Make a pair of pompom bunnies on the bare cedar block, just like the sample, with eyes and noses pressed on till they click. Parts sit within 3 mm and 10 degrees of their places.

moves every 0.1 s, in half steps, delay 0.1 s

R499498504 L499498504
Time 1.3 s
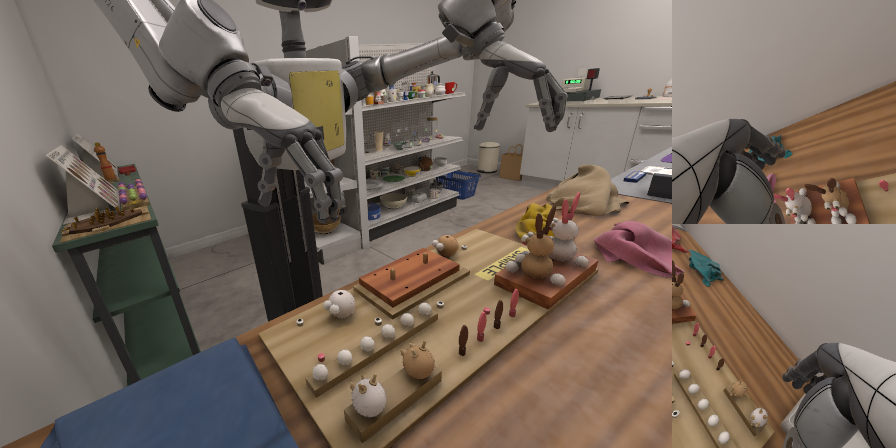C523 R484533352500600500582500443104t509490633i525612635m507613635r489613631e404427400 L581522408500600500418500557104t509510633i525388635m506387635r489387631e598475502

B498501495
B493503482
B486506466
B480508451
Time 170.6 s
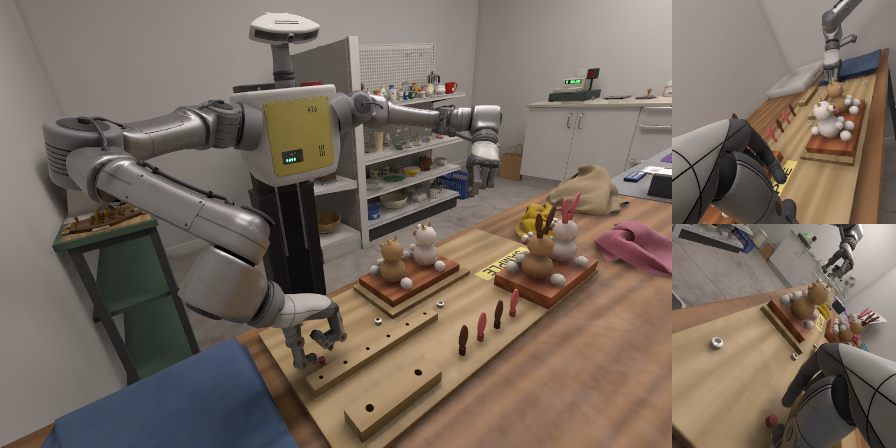C523 R485602352518598491575492566010t517532622i518570624m507547580r489544571e395515381 L583573455479597485517518597009t517467622i518431624m507453580r489457571e601538574

R499514502t500501500i500499500
R499512502t501504500i501496500
R499508502i501495500
Rt501505500i501495500
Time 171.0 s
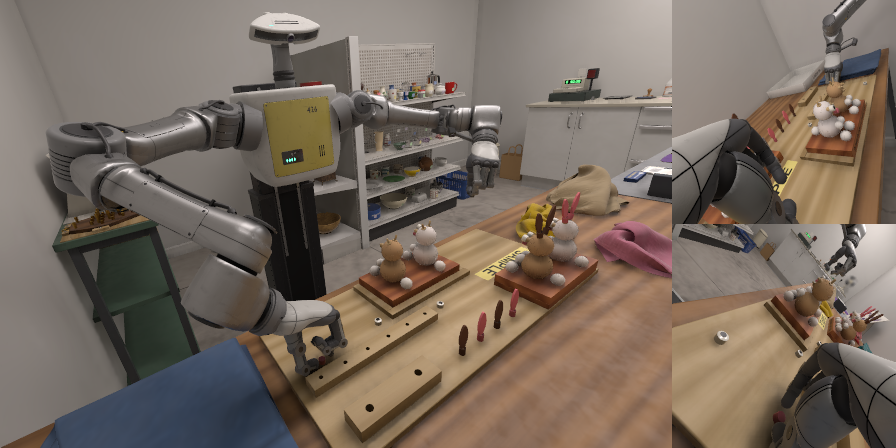C523 R485605352519598491575492566006t517535622i519566624m507547580r489544571e396516381 L583573455479597485517518597009t517467622i518431624m507453580r489457571e601538574

Rt501504500i500495500
R499500502t501504500i500495500
Rt500501500i500498500
Rt500501500i500498499m500500499r500500499
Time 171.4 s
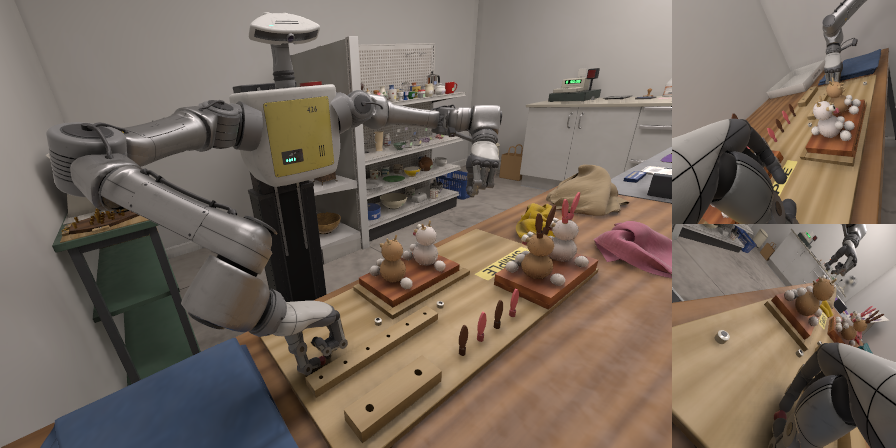C523 R485605352519598491575492566001t518538622i519563624m507547580r489544571e396517381 L583573455479597485517518597009t517467622i518431624m507453580r489457571e601538574

Rm500500497r500500498
R497498501r500500497
R499494502m500500498
R499488504498498499500
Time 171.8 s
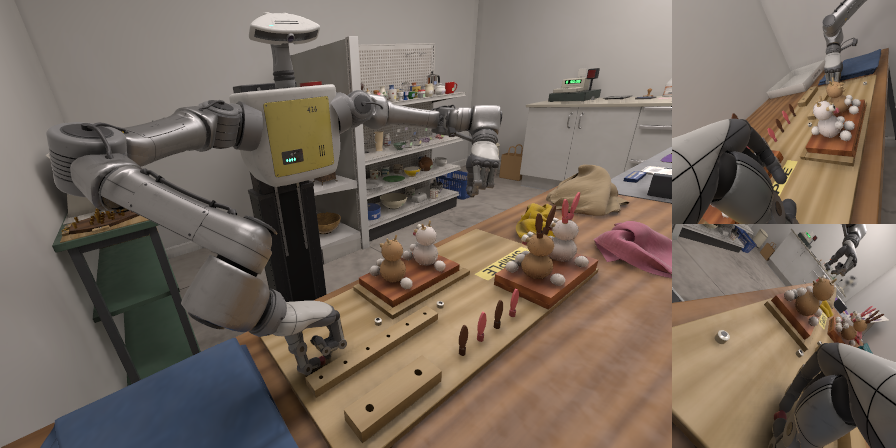C523 R485605352518598491575492566001t517537622i519562624m507547577r489544569e396516381 L583573455479597485516518597009t517467622i518431624m507453580r489457571e601538574

R497484508496496499500t500503499m500500499
R498484518493488500500
R499484526490480501500
R500486536487474498500e501484498
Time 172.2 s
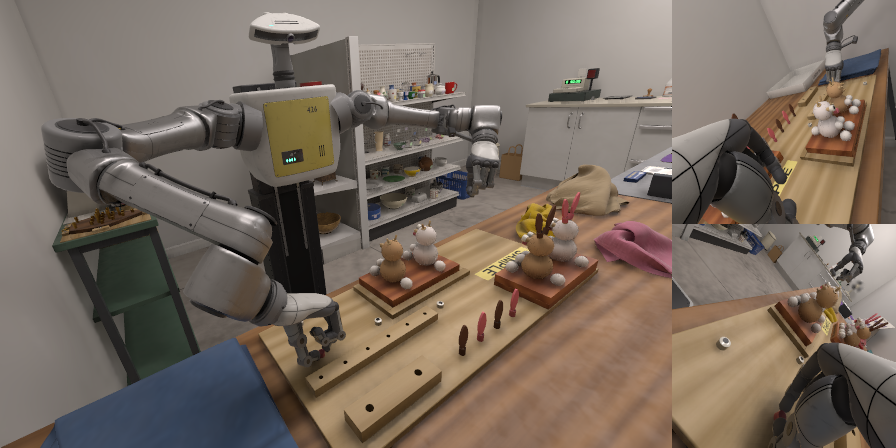C523 R485602354519597488570494571001t518538622i519563624m507547576r489544568e394515382 L583573455479597485517518597009t517467622i518431624m507453580r489457571e601538574

R498490542484468499500
R499490545481466499500
R500490543480468501500
R501490542482468502500
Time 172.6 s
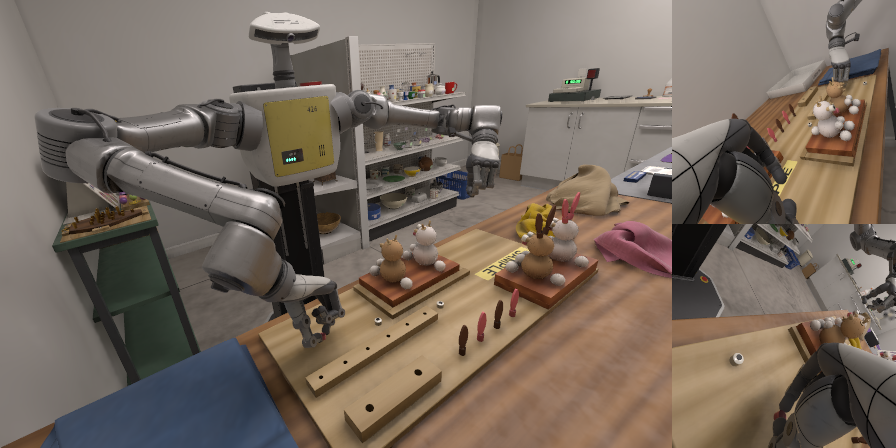C523 R485600364524595479550506586001t518538622i519563624m507547576r489544568e393510382 L583573455479597485517518597009t517467622i518431624m507453580r489457571e601538574

R500490543481468504500
R500490543481468504500e510478499
R503490543481468504500e516476498
R502490540479468505500
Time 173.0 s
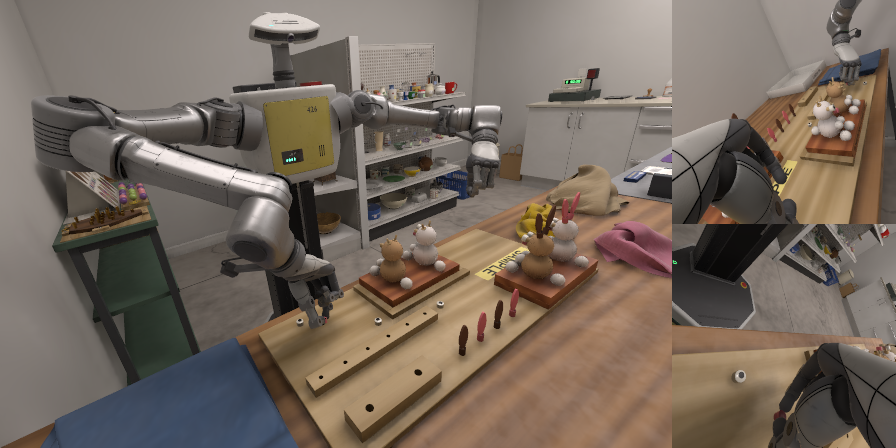C523 R486598372527592472528521594001t518538622i519563624m507547576r489544568e394505382 L583573455479597485517518597009t517467622i518431624m507453580r489457571e601539574

R502490540479468505500
R502490540479470505500
R503492538479470505500
R504492537478470507500
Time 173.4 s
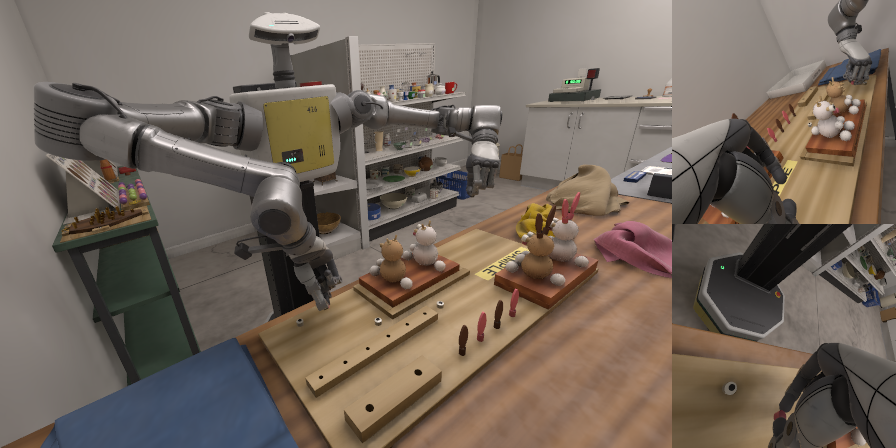C523 R487596380531588464504536593001t518538622i519563624m507547576r489544568e396501382 L583573455479597485517518597009t517467622i518431624m507453580r489457571e601538574

R504490537477470509500
R504490537477472509500
R505492535479472510500e534484496
R507492533479472510500e541484496
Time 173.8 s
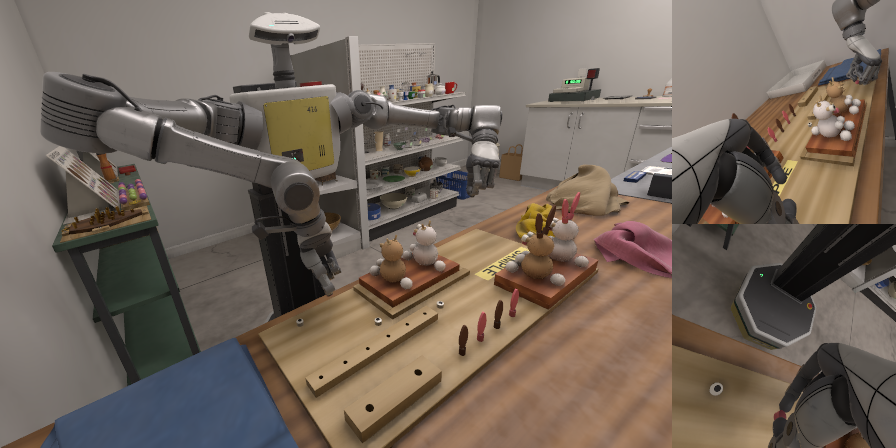C523 R488595386534584458485549586001t518538622i519563624m507547576r489544568e400499382 L583573455479597485517518597009t517467622i518431624m507453580r489457571e601538574

R508490532476472510500
R508490532476472510500
R509492530476472510500
R510492528476474510500
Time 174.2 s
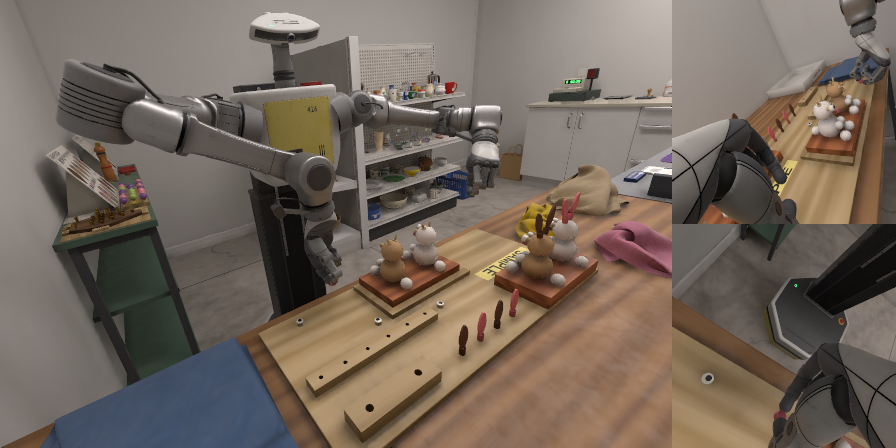C523 R490593393537579451464561571001t518538622i519563624m507547576r489544568e409496381 L583573455479597485517518597009t517467622i518431624m507453580r489457571e601538574

R510492528477476513500
R511492527476476515500
R512492525474476514500
R513490523474476514500
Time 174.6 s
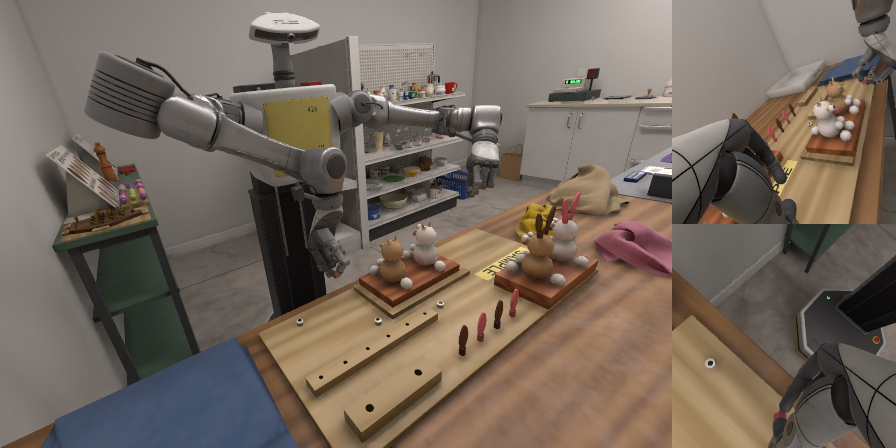C523 R493591398540573445446567550001t518538622i519563624m507547576r489544568e421495381 L583573455479597485517518597009t517467622i518431624m507453580r489457571e601538574

R513490523476476515500t499502500i500497499m500500499r500501499
R514492522476476515500
R513492521473478515500
R514492519473478515500
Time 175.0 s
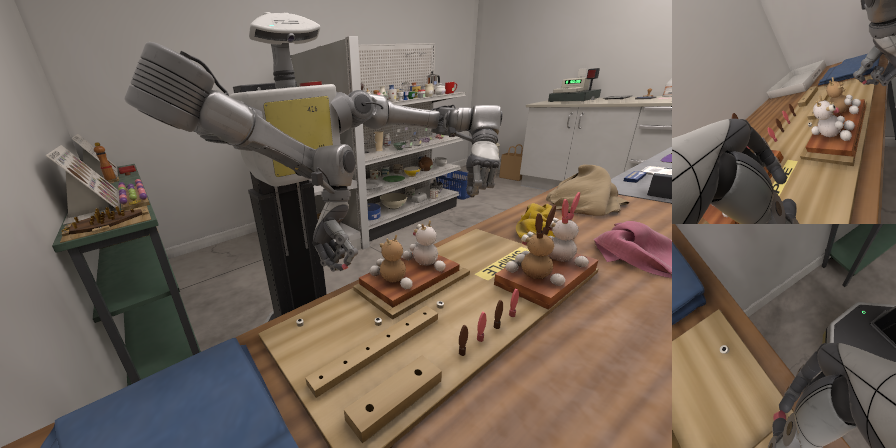C523 R496589402543567439431568526001t518538623i519562624m507547576r489545567e436494383 L583573455479597485517518597009t517467622i518431624m507453580r489457571e601538574

R517492518474478517500t499502499i500498499
R518492517473480518500
R518492517473480518500
R516492516473482518500
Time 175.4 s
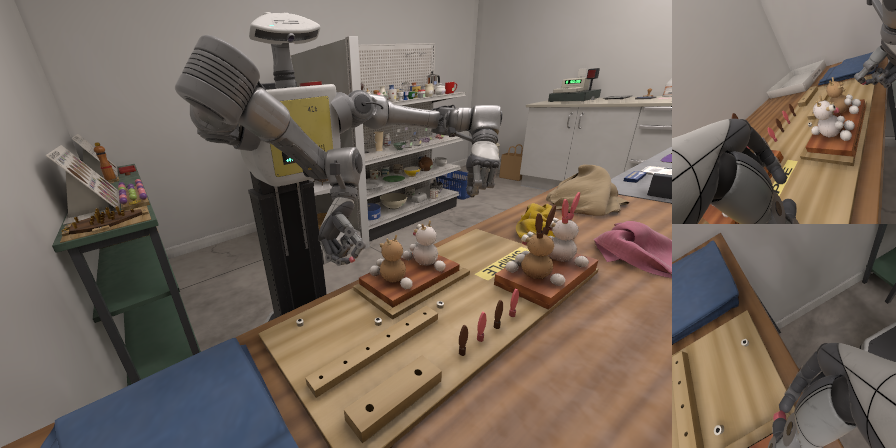C523 R501587406545559433420559498001t517538622i519562624m507547576r489545567e457492390 L583573455479597485517518597009t517467622i518431624m507453580r489457571e601538574

R517492514472482517500
R517492514471482519500
R520492513472482520500
R520492513472484520500
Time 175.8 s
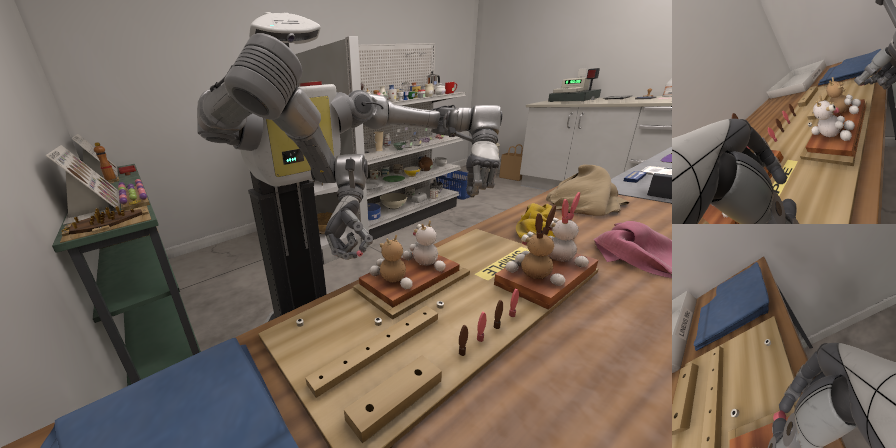C523 R505585408547552428414547478001t517538622i519562624m507547576r489545567e469492397 L583573455479597485517518597009t517467622i518431624m507453580r489457571e601538574

R520492513472484520500
R518492512472486520500e571490570
R519492511472486520500e574482581
R521492509473488518500e560496569
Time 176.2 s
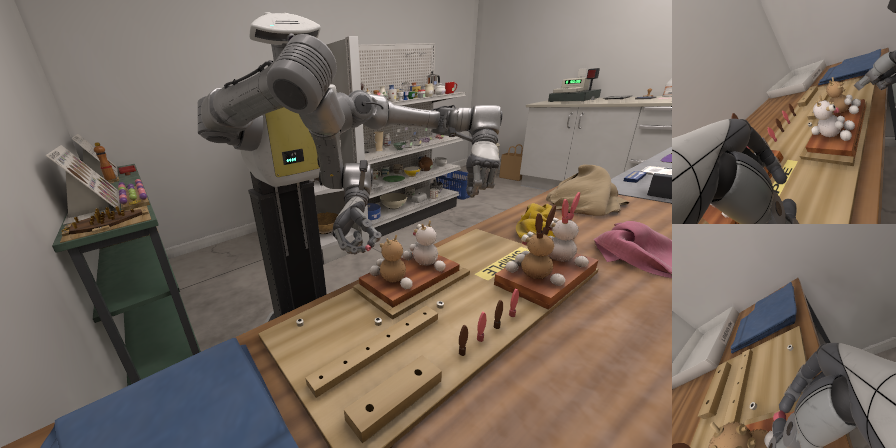C523 R510584410548544424412527460001t517538622i519562624m507547576r489545567e483492409 L583573455479597485517518597009t517467622i518431624m507453580r489457571e601539574

R520492506476488518500
R518496498481492514500
R516500491487496508500
R509502489495498504500
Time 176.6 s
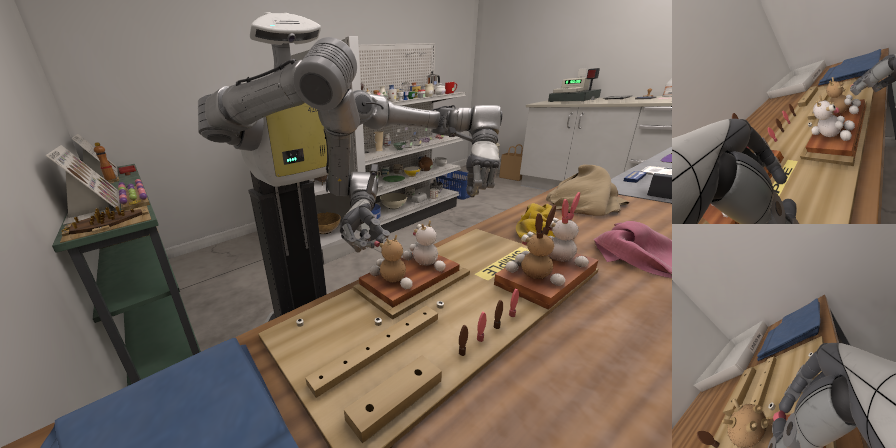C523 R515582410549537421414509450001t517538622i519562624m507547576r489545567e494493422 L583573455479597485517518597009t517467622i518431624m507453580r489457571e601539573

R506500492
R502500494
hold
R497498501
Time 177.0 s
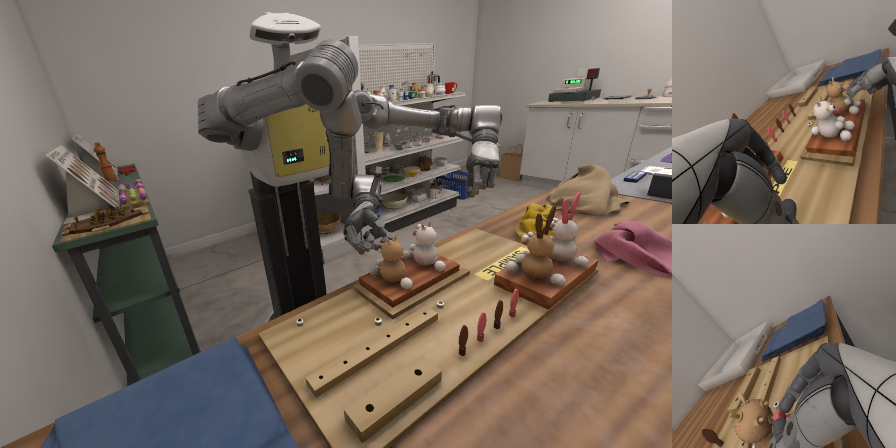C523 R516583409549537421414508450001t517538622i519562624m507547576r489545567e494493422 L583573455479597485517518597009t517467622i518431624m507453580r489457571e601539574

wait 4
R498498499
R497498498502500501500
R497498498
R499498497502502501500
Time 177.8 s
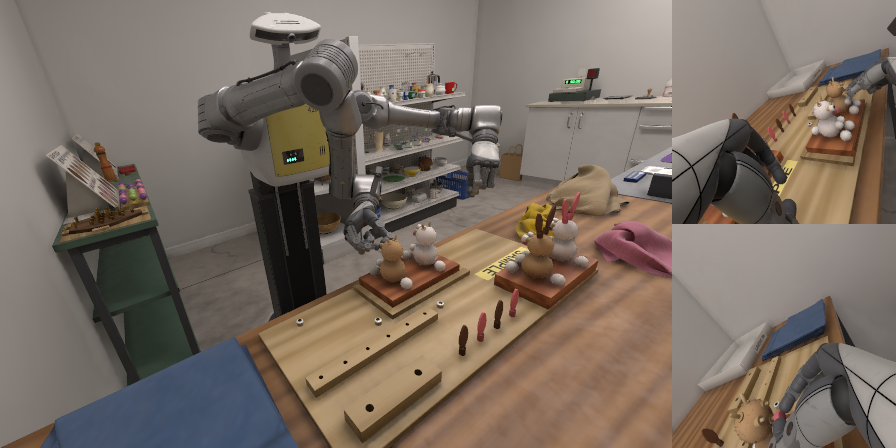C523 R516583409549538421414508450001t517538622i519562624m507547576r489545567e494493421 L583573455479597485516518597009t517467622i518431624m507453580r489457571e601539574

R501498496
R501498496
R501500496
R499500497
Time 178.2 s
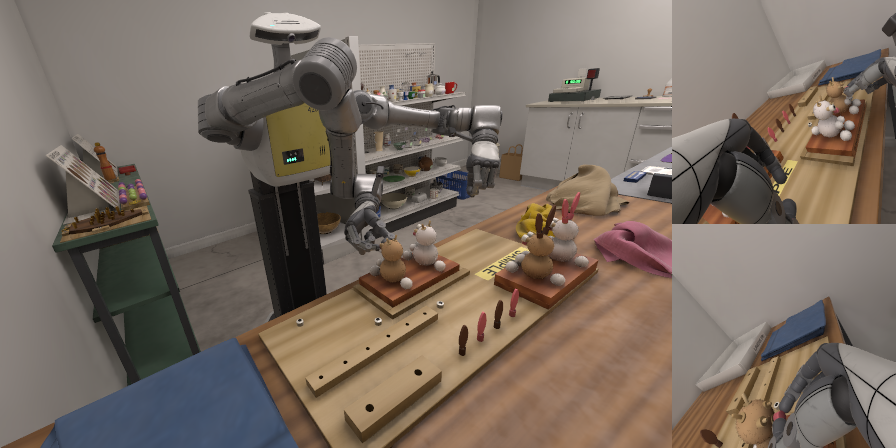C523 R517583408548538421413508451001t517538622i519562624m507547576r489545567e493492421 L583573455479597485516518597009t517467622i518431624m507453580r489457571e601539574

R498498499
hold
hold
R497500501
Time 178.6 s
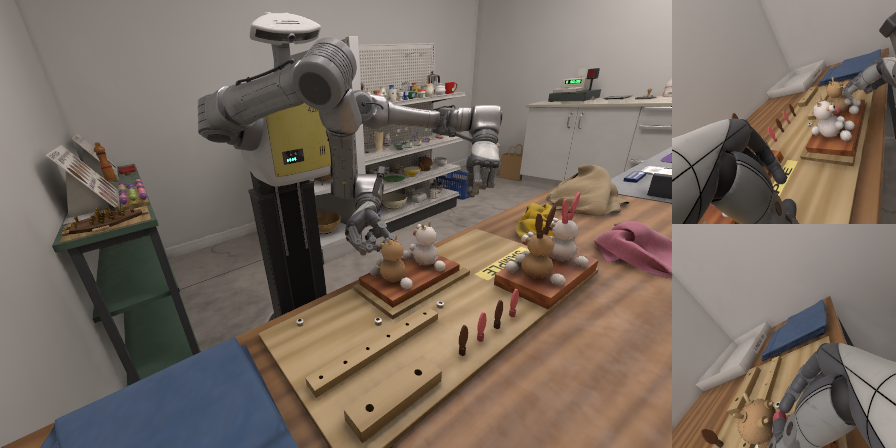C523 R517583407548538421413508451001t517538622i519562624m507547576r489545567e493492421 L583573455479597485516518597009t517467622i518431624m507453580r489457571e601539574

hold
hold
R496500499
hold
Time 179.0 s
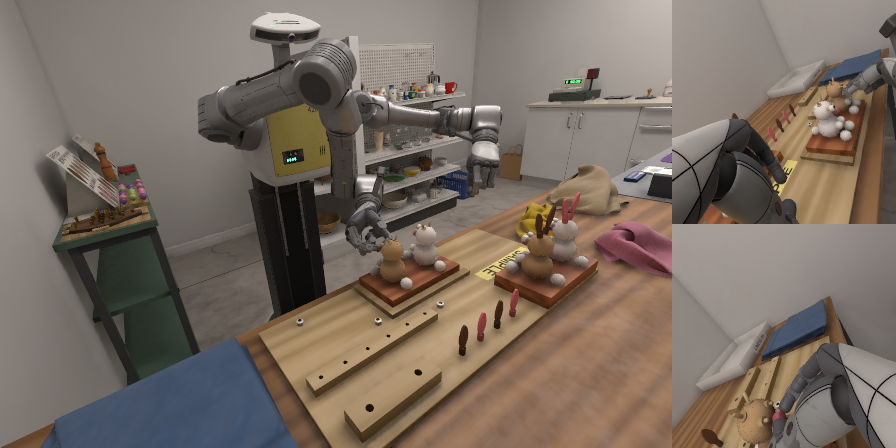C523 R517583407548538421413508451001t517538622i519562624m507547576r489545567e493492421 L583573455479597485516518597009t517467622i518431624m507453580r489457571e601539574

hold
hold
Ri500499500
Rt500501500i500499500
Rt500499500i500501500
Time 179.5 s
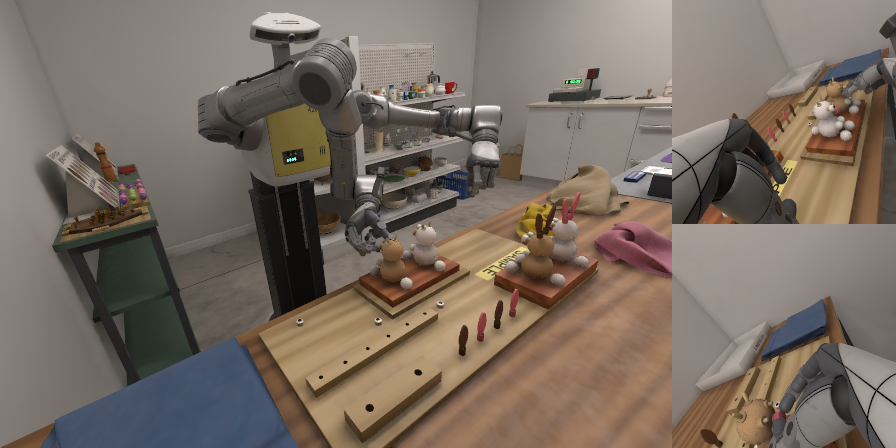C523 R517583407548538421413508451001t518538622i519562624m507547576r489545567e493493421 L583573455479597485516518597009t517467622i518431624m507453580r489457571e601539574

hold
Rt500499500i500501500
Rt500498500i500501500
Rt499496500i499504500
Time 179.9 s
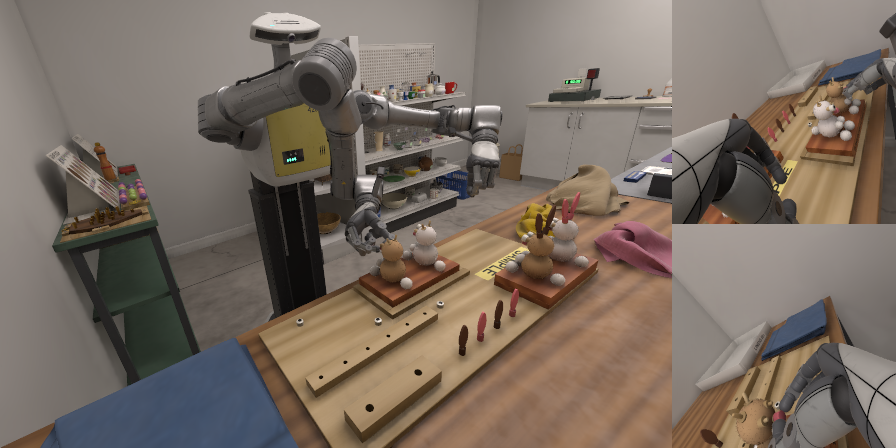C523 R517583407548538421413508451003t517536623i519564624m507547576r489545567e493493421 L583573455479597485516518597009t517467622i518431624m507453580r489457571e601539574

Ri499505500m500500501r500500501
Rt500498500m500500502r500499502
Rm500500502r500499503
R496498502m500500502
